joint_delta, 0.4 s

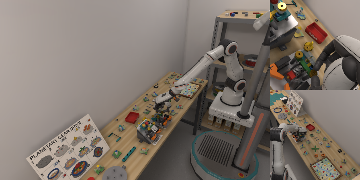R joints -52 19 111 -52 27 59, 479 460 70, -1 0 -100, 92 39 -1, 5, tips 19 47 155, 26 82 156, 9 64 90, -14 60 80, -31 60 72. Torso joints 504. Base. Camera -60 1421 1004, 54 -65 -54, -80 -60 -8

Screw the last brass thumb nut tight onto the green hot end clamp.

R449536449399694688495t510521489i503482490m500500499r500500500l501500500 B500500500
